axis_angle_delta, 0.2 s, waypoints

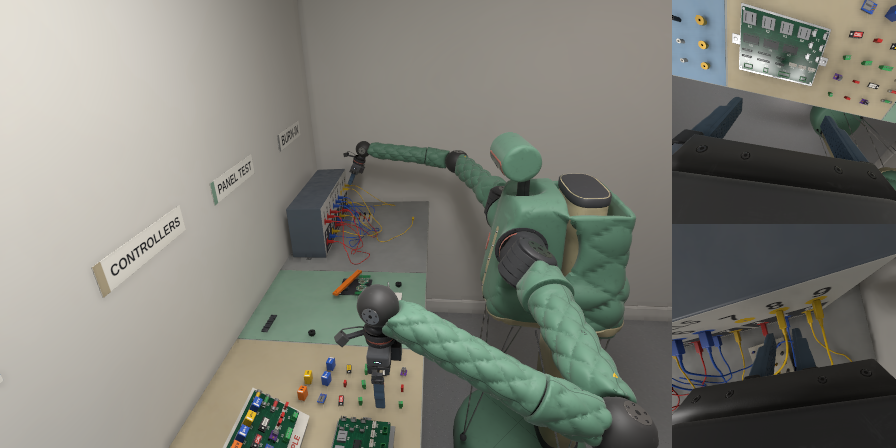R 816 -845 215, 43 -2 -90, -5 -100 0, 24. L 456 698 256, 0 0 -100, 0 -100 0, 110. Base. Camera 336 1440 987, 23 -89 -40, -97 -21 -10

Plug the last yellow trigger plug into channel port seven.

right position: -4.0 0.0 1.2; rotation: 0.00 0.00 -1.00 8.0
left position: 0.0 0.0 0.0; rotation: -0.97 -0.26 -0.01 0.1
base: 0.0 0.0 0.0
